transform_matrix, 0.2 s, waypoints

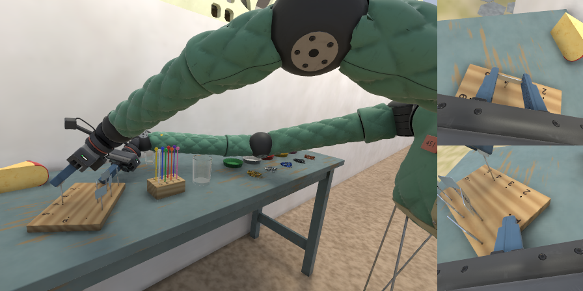R 1119 -81 855, 32 81 -49, 93 -38 0, 0. L 1145 65 919, 70 23 -68, 31 -95 0, 39. Camera 703 580 1175, 6 -97 -25, -99 -8 7
right matrix: 0.189 0.927 0.324 1.119 0.458 -0.375 0.806 -0.081 0.869 -0.004 -0.495 0.855; gripper: 0.000
left matrix: 0.649 0.308 0.696 1.145 0.208 -0.951 0.227 0.065 0.732 -0.003 -0.681 0.919; gripper: 0.039

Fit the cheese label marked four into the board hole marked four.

right matrix: 0.193 0.927 0.322 1.118 0.464 -0.376 0.802 -0.082 0.865 -0.006 -0.502 0.850; gripper: 0.001
left matrix: 0.649 0.308 0.696 1.145 0.208 -0.952 0.227 0.064 0.732 -0.003 -0.681 0.919; gripper: 0.029
